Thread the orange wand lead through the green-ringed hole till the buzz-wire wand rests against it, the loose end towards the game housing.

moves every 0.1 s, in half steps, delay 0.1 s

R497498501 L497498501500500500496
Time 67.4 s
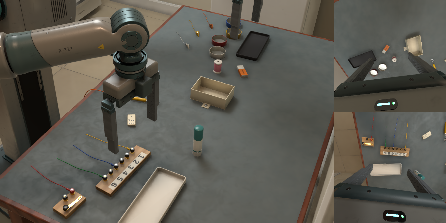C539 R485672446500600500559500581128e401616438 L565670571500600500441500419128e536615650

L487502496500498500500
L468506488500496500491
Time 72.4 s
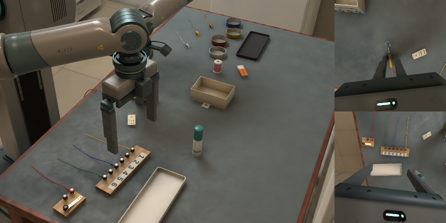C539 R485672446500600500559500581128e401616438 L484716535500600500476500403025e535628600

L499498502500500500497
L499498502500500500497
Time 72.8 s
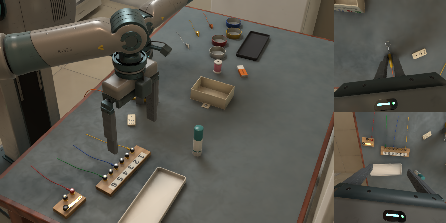C539 R485672446500600500559500581128e401616438 L484716535500600500476500403019e535628600

L499498502500500500497
L499498502500500500497
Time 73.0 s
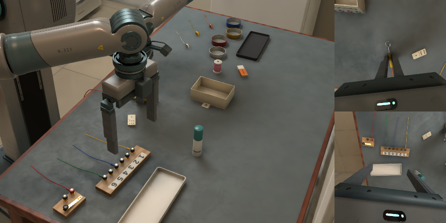C539 R485672446500600500559500581128e401616438 L484716535500600500476500403016e535628600

L499498502500500500497
L499498502500500500497
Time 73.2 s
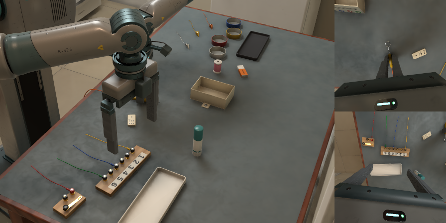C539 R485672446500600500559500581128e401616438 L484716535500600500476500403013e535628600

L499498502500500500497
hold
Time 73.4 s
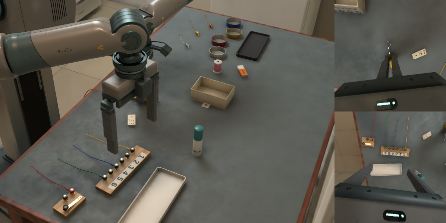C539 R485672446500600500559500581128e401616438 L484716535500600500476500403011e535628600

hold
L497500501498500499497
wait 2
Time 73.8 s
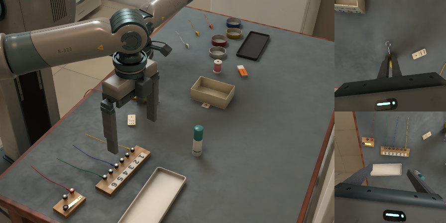C539 R485672446500600500559500581128e401616438 L484716535500600500476500403010e535628600

hold
R489500520500494500496 L499488502
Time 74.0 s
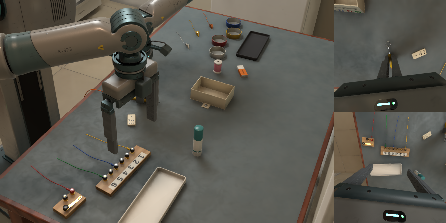C539 R485672446500600500559500581128e401616438 L484716535500600499476499403010e535628600

R479502539500488500500 L501476503502498501500
R466506567500478500497 L515470507502492501500
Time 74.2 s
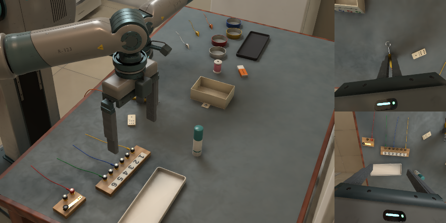C539 R484672446500600500559500581124e401616438 L483716535500600500476500403010e535628600

R454508590500472500500 L529474514500486500500
R446510609500466500497 L549482524500476500500
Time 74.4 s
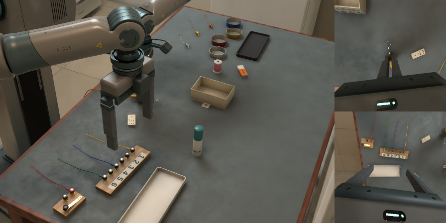C539 R482673452500600500553500585121e398617437 L485713536500600500478500402010e535626602

R442514622500462500500e483504493 L566488536500470500500
R442516630500460500497e494500498 L578492550500462500500
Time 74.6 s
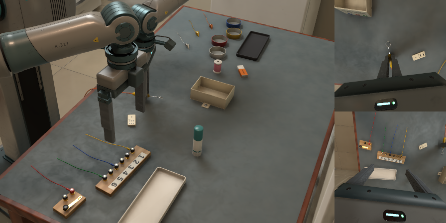C539 R479673458500600500548500588118e397617437 L487712537500600500482500402010e535626604

R443518633502460501500e506502502 L584496565500456500500
R446518636502462501497e518498508 L582498579501452498500
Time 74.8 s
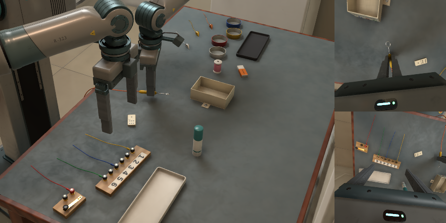C539 R473675470501600499535501594115e396617436 L495711541500600500494500400010e538626614

R450520637502462501500e532500512 L579498588501448498500
R452520638501464503497 L571498594501446498500
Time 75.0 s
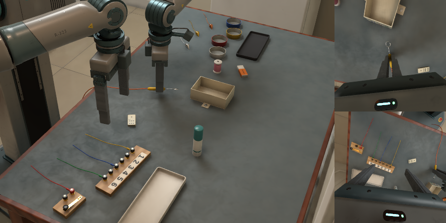C539 R470676478501600499528500596112e396617436 L500711545500600500504500400010e538626619

R454522638502464501500 L563498598500444500500e500500618
R456522637502466501497 L552498599500444500500
